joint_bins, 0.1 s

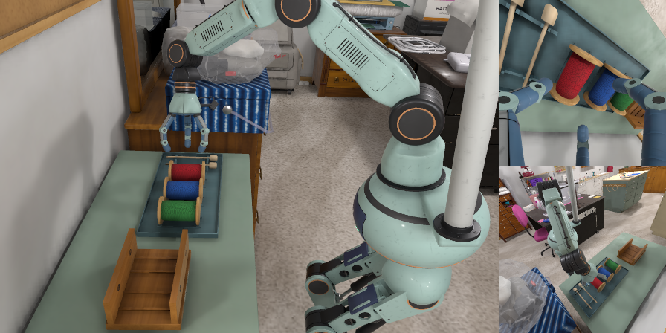R joints 12 39 76 23 65 -123, 545 -43 124, -6 34 -94, -15 93 34, 90, tips 0 -53 147, 46 26 147, -46 26 147. Torso joints 222. Camera 259 894 659, 9 -85 -52, -99 -13 5

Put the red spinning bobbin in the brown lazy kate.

127 129 128 128 127 128 161 128 128 128 128 128 128 128 128 128 128
